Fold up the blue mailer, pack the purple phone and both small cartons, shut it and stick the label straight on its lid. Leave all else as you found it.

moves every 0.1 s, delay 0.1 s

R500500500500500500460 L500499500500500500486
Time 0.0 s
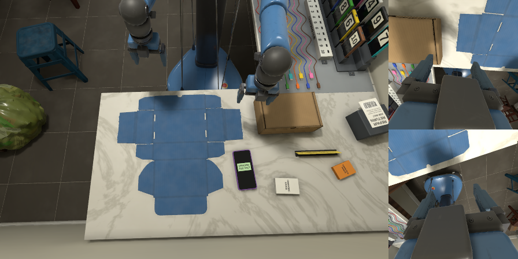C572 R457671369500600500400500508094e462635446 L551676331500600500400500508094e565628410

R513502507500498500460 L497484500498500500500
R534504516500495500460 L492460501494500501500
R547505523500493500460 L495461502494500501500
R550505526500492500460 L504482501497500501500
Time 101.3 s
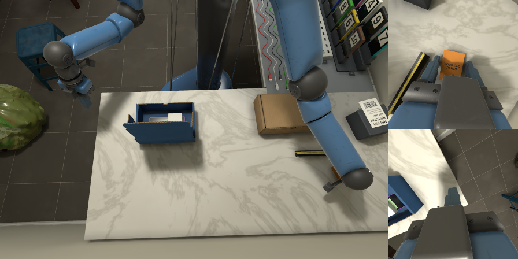C572 R396685331493597475404500528000e439654411 L648711274549585521539500408060e578632324

L500500500500500500496
hold
L500499501499500500496
hold
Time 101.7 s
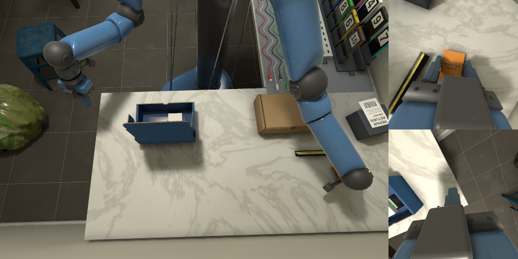C572 R396685331493597475404500528000e439654411 L648711274549585521539500408052e578632324

L500500501500500500496
hold
L500500499500500500496
hold
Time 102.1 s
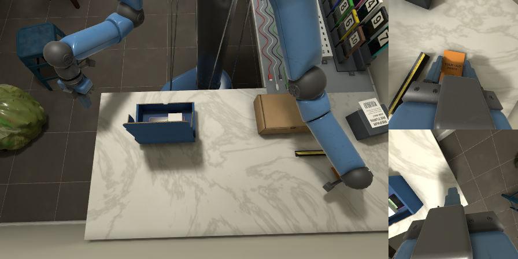C572 R396685331493597475404500528000e439654411 L648711274549585521539500408051e578633324

L498491499500501500500
L493474499500503500500
L489463499500504500500
L480466500501509500500
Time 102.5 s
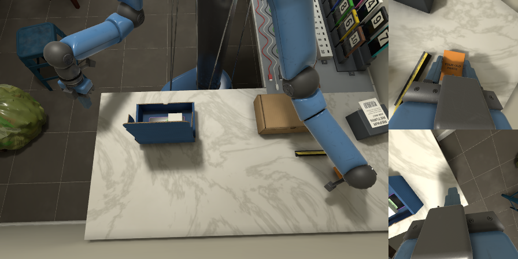C572 R396685331493597475404500528000e439654411 L646704273550585519536499407051e575636327

L467475502501517500500
L457483503500524500500
L449491504500530500500
L443497504501533500500
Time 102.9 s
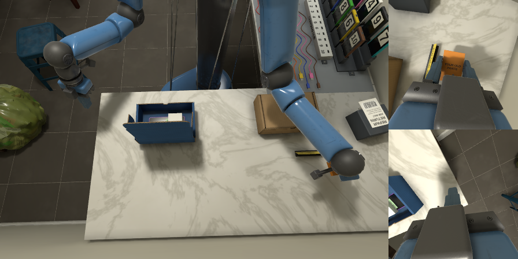C572 R396685331493597475404500528000e439654411 L630693274553585504508499400051e564647340

L440500506501533500500
L439500509500531500500
L440500514500525500500
L442501519500519500500
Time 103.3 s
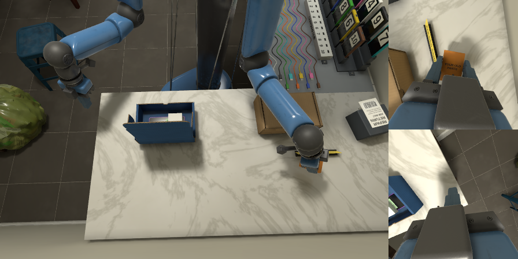C572 R396685331493597475404500528000e439654411 L601693278549584478458500409051e547656366

L443501523500514501500
L444501526500511501500
L445502527500509500500
L445502528500508500500
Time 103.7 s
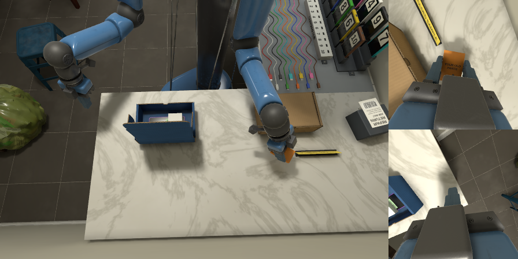C572 R396685331493597475404500528000e439654411 L576693289544584469443500418051e543657386

L445502528501508501500
L445502527501509501500
L445502527500509501500
L445501528500509501500
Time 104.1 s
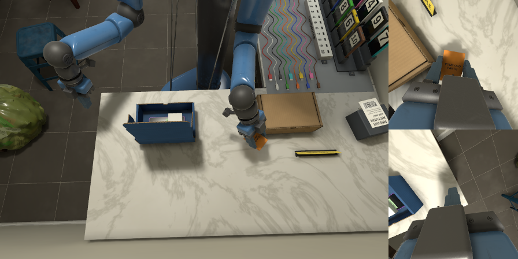C572 R396685331493597475404500528000e439654411 L552693301539585464433500426051e550654399

L445499529500510500500
L446497530501512500500
L448494531501516501500
L448491532501519501500
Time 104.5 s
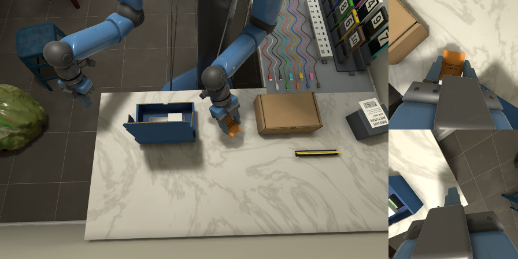C572 R396685331493597475404500528000e439654411 L528691314532584457420500440051e563652398

L446490530501521501500
L444492526501522500500
L440495517500523500500
L436498508500522500500
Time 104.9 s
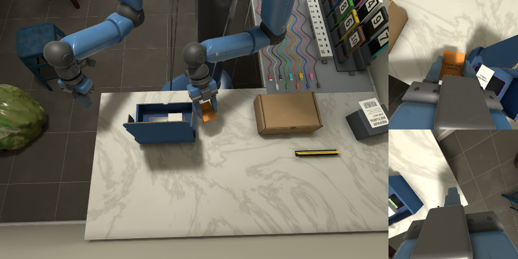C572 R396685331493597475404500528000e439654411 L504687325517584449405500470051e566654386

L435499500501520501500
L435500495501517501500
L437501490500512500500
L441501486500507500500
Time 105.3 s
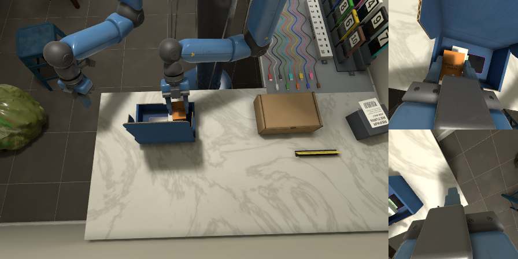C572 R396685331493597475404500528000e439654411 L476687323504585447400501494051e548657378

L448500485
L458500487
L477499493
hold
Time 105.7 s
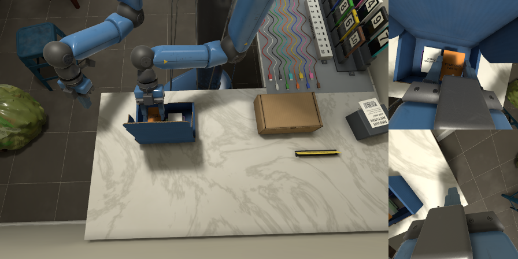C572 R396685331493597475404500528000e439654411 L458687318503585447400501496051e531656373

hold
hold
L500500500
hold
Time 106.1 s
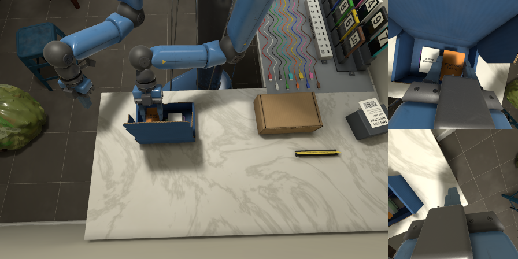C572 R396685331493597475404500528000e439654411 L459687318502585447400500496051e531656373

L500509499
L501523498
L502531498
L502530499
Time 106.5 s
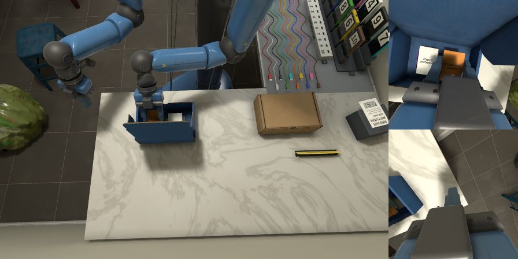C572 R396685331493597475404500528000e439654411 L459694318503585447400501496051e532656373

L501525500
L500518501
L500513501
L500511500
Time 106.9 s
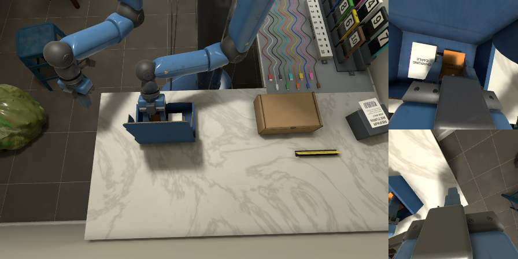C572 R396685331493597475404500528000e439654411 L459705318502585447400500496051e534656373

L500507500
L500502500
hold
hold
R508496492499486500540 L500500500500500500515
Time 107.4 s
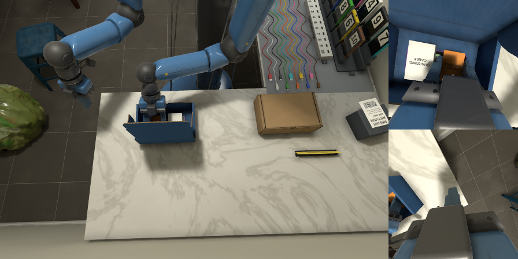C572 R396685331493597475404500528000e439654411 L459707318502585447400500496051e534656373

R517493484497472500540 L499497501500501500500
R521492481496467499540 L497481502499506499500
R521494481497467499540 L494464503498512498500
R521496481497467499540 L491456504497515497500
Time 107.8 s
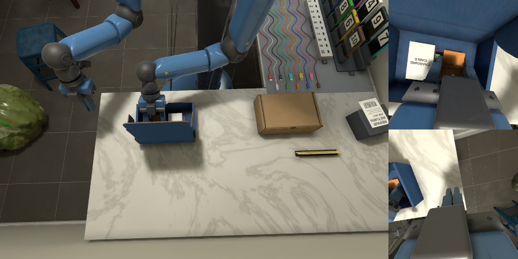C572 R402683326503596471400501494014e438653408 L458704318501584446400501500051e534656373

R521497482497467498540 L489454504496515496500
R522499483497467498527 L488453503495514495500
R522501483497467498500 L488453501495514495500
R521506483498467497500 L488453498495515494500
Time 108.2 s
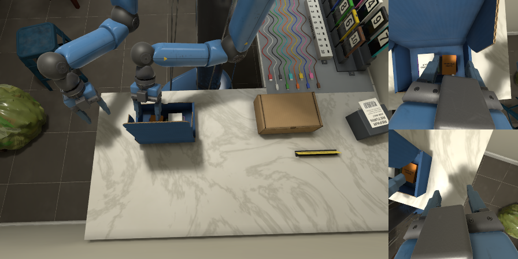C572 R411682318520594473416502446070e435651401 L454683320493581442403507522066e533656373

R519510485498469497500 L490453494494515492500
R512507492499481498500 L491451490493515491500
L493450486493515490500
L495451481494515489500
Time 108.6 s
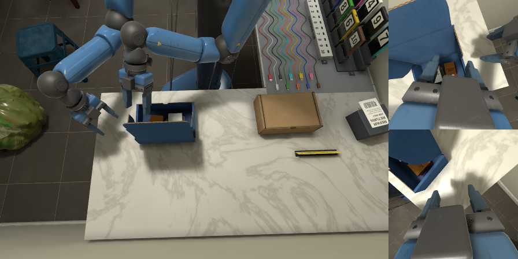C572 R419685312533593482446503416070e433647393 L449659316487577437414523545066e522654371

L498454476494515488500
L501457471494515487500
L504461467494515486500
L506464462494516486500
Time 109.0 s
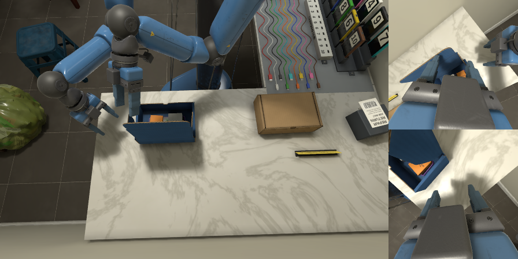C572 R419685312533592482445503416070e433647393 L448639305486574434432542560066e510650363

L508467459495516486500
R500500500 L507471460496515488500
L504478465497513490500
L502488479498508494500
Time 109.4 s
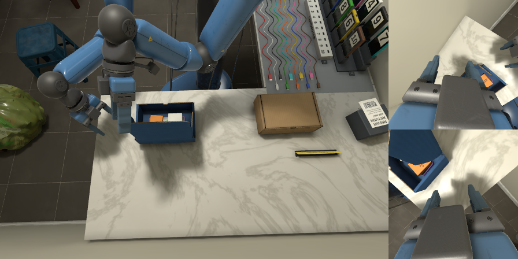C572 R419685312533592482445503416070e433647393 L451627290485572432455556569066e505646355

hold
hold
hold
hold
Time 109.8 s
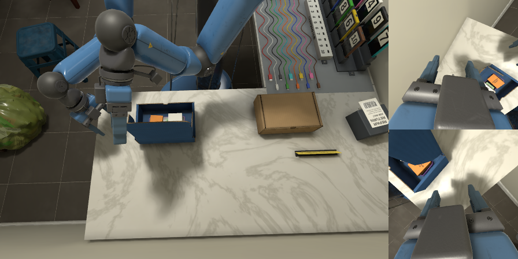C572 R419685312533592482445503416070e433647393 L451624284484572432463559571066e504644351

hold
R500500499
hold
hold
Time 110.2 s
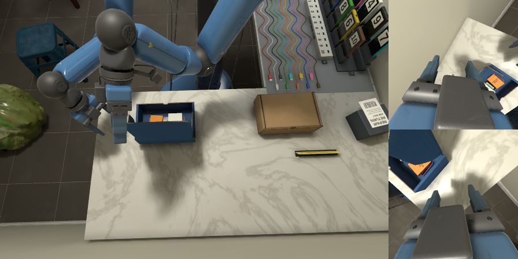C572 R419685312533592482445503416070e433647393 L451624284484572432463559571066e504644351

L501499500
R500499500
B500500501
B496496506
B488488514
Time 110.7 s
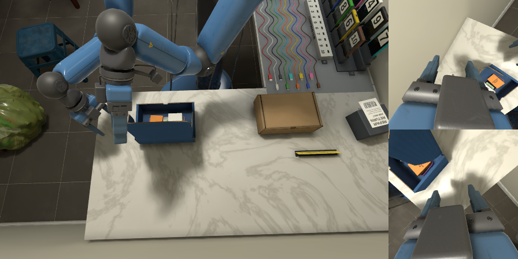C572 R419685311533592482445503416070e433647393 L452624284484572432462559571066e504644351

B479479524
L499497506 B473472531
B470468535
B469468536
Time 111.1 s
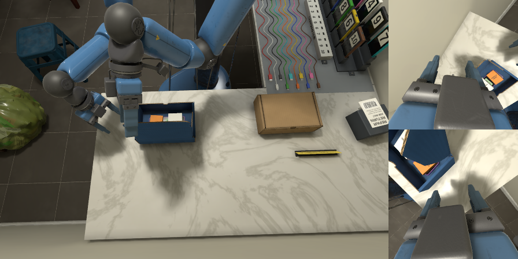C572 R424685316534593484451503413070e432647399 L458625290489572431458559569066e505644362

B472471534
B477476528
B485484520
B493493510
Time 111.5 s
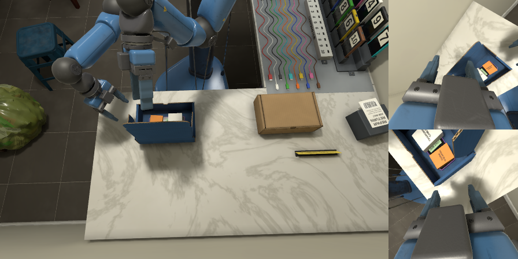C572 R429685327536592487460503408070e429647409 L466624306496571430451559564066e506644380

hold
R501501498
hold
hold
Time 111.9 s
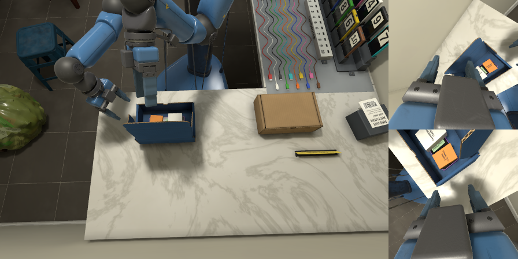C572 R430685327536592488462503408070e429647410 L467624306497572430450559563066e506644382

hold
R510503496499488499500 L499518494504508493500 B500500500
R520508490498476499500 L499538484509516486500
R520515487497473499500 L500545479509517483500
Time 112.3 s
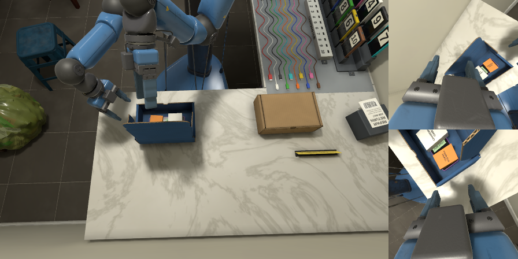C572 R433686326538592492474502404070e429645405 L467630304497575434460560569066e508644381

R515519490498475499500 L500541480507516484500
R508512496499485499500 L499535485505515485500
R501502500499495499500 L499528490503512488500
L499515496501507493500
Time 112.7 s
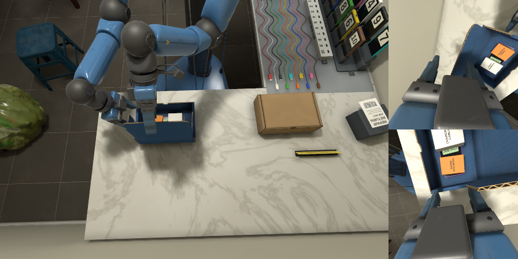C572 R439692322541591502503500400070e430642400 L467647296501582442492558581066e510644379

hold
hold
hold
hold
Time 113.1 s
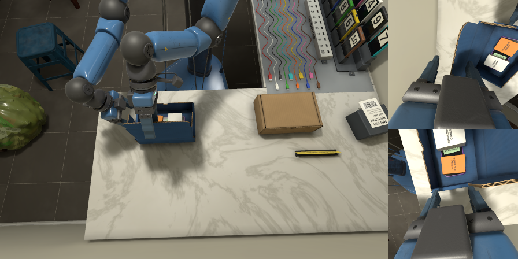C572 R438692323541591501503500400070e429642400 L467649295502582442498558582066e510645380

hold
R500505501 L499501503500500500460
R500511501 L499505505499500500460
R500514501 L500511505493500500460
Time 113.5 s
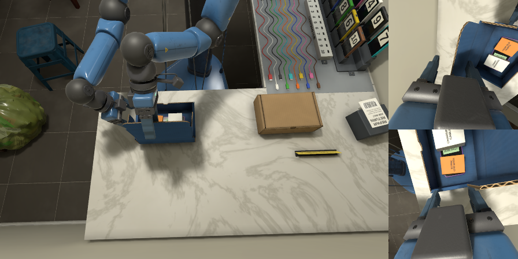C572 R438693322541591501503500400070e430642400 L467650295502582442498558582066e510645380

R500514500 L500516504486500500500
R500509500 L500516501482500499460
L501513496482500499462
L501515489483500499500
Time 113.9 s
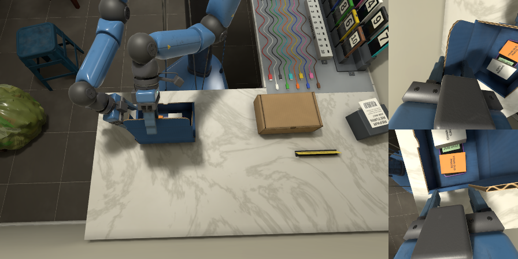C572 R438696323542591501503500400069e429641399 L467655298502567426498574567030e517651391

L500513484483500499500
L500510483482500499500
L500509484482500499500
L501510484482500499500
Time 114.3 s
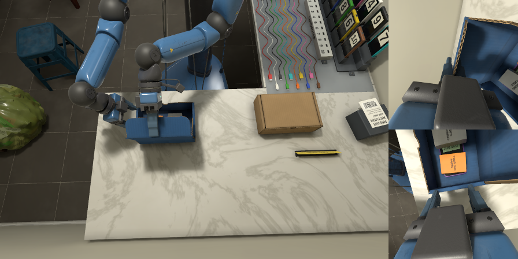C572 R438696323542591501503500400069e429641400 L467659293503549413498587549010e521653396

L501511484482500499500
L500511485483500499500
L500509490490500500500
hold
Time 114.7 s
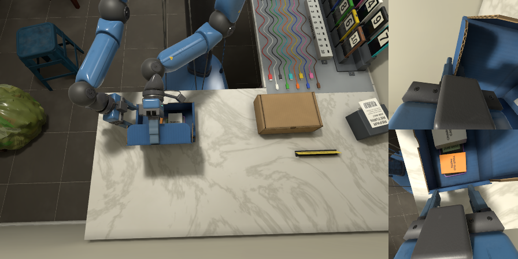C572 R438696323542591501503500400069e429641400 L467662287503524403499597524008e523654398

hold
R499501498500500500500 L499502498500500500500
hold
hold
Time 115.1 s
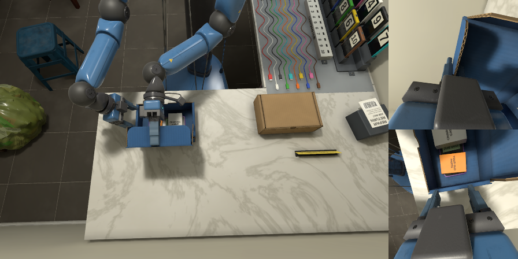C572 R438696323542591502503500400069e429641399 L467662287503520402499598520008e524654398

hold
hold
R500506500500500501500 L502507494498500500500
R501509500500500502500 L503512490494500499500
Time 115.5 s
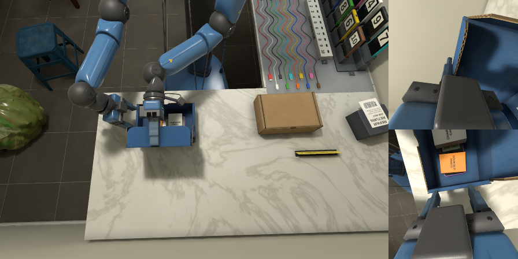C572 R438696322542591501503500400070e429641400 L467662286503520402499598520009e524654398

R500510500 L504516487489499499500
R500510500 L504519485486499499500
L504521485485499499500
L504521488485499499500
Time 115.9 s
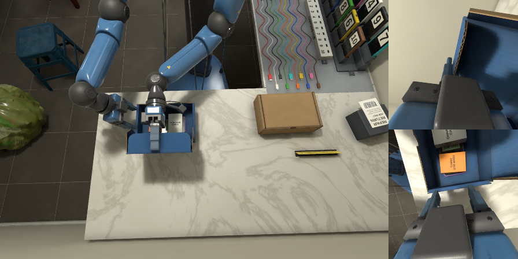C572 R438696322541591501503500400070e429641399 L467666281503500400500600500009e521652394

L503516493491499500500
hold
hold
hold
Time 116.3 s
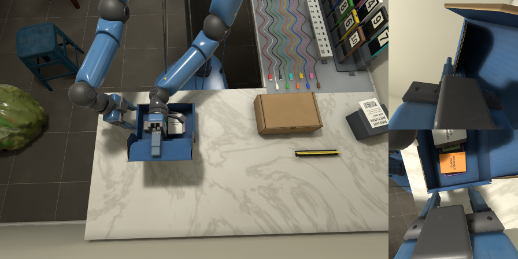C572 R438696322542591501503500400070e429641399 L467669279502487401500599487009e518651391

L504503502511499500535
L503498505520499500500
L503494509523499500500
L502491510524500501500
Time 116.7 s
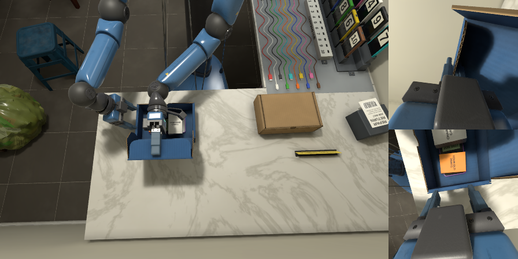C572 R438696322542591501503500400070e429641399 L467667280503502400500600502009e521653394

L500487511524500501500
L498482517525500501500
L497478523525503502500
L497477526522509505500
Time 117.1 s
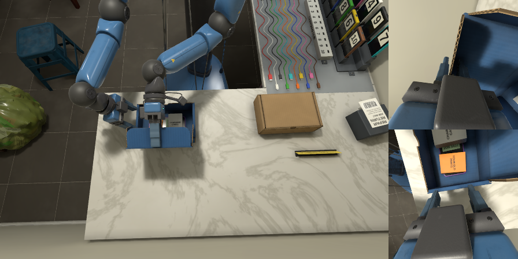C572 R438696322542591501503500400070e429641399 L468660288502542409498591542038e522653396

L499478525517514509500
L500479523513518513500
L499478514511517514500
L500477495511512510500
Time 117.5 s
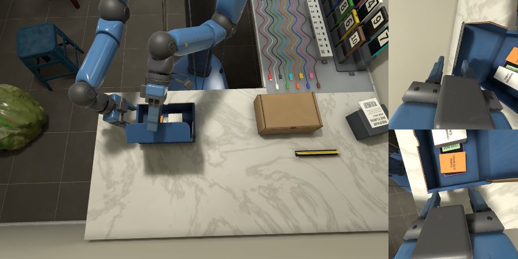C572 R438696322542591501503500400070e429641399 L467651299479559422498579561044e526654397

L500479476512506505500
L499488465512502502500
L500500461512500501500
L501515461512500501500
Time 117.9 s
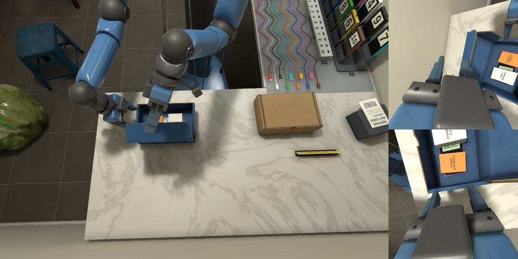C572 R438696322542591501503500400070e429641399 L467642292464568437499568574044e522650384

L501528465512500500500
L501537471511500500500
L500535484511500500500
L499522506510499500500
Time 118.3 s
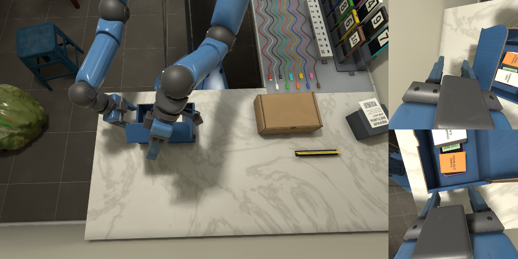C572 R438696322542591501503500400070e429641399 L467652278463578450499553585044e520643371

L499509524509499500500
L499502532508500500500
L499500534508500500500
L499504535509500500500
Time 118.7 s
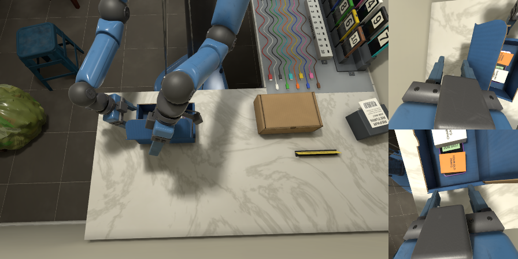C572 R438696322542591501503500400070e429641399 L467657288463585462498540592044e521645374

L498507535509500500500
L498512534509500500500
L498515533509500500500
L498516532510501500500
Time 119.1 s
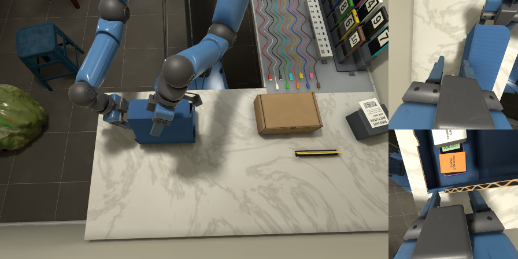C572 R438696322542591501503500400070e429641399 L467660304463589473498528596044e522649381

L499516530510501500500
L499513527509500500500
L499510524509500500500
L499509523509500500500
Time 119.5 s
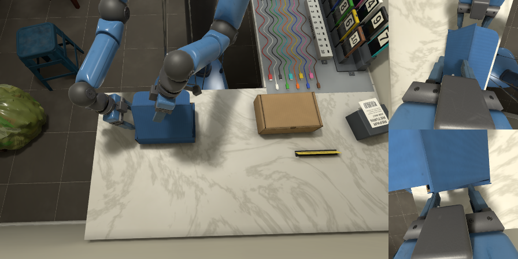C572 R438696322542591501503500400070e429641399 L467665316463591484498517599044e524651385

L499509521507500500500
L499510521505500500500
L499510519500500500500
L498511516489500499500
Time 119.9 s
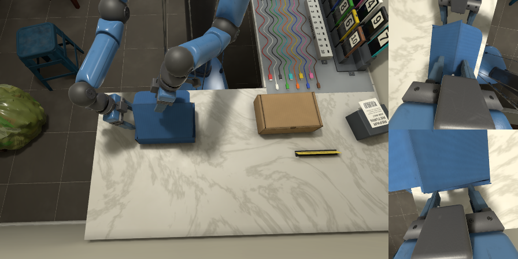C572 R438696322542591501503500400070e429641399 L467669326462592493498506600044e526652390

L499512510482500499500
L500512502485501500500
L500513494491500500500
L500513491497500500500
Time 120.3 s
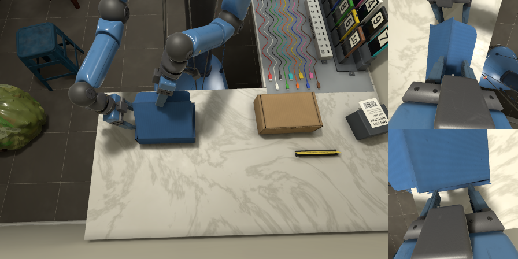C572 R438696322541591501503500400070e429641399 L466674331463589474498527596045e533656403

L499512489503500500500
L499511488509500500500
L499509489511500500500
L500506493
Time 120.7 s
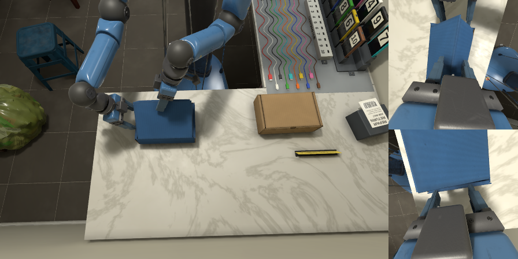C572 R438696322541591501503500400070e429641399 L466678328463591480498521598045e530655399

L500503496502500500500
hold
L500502497
L500504498499500500500
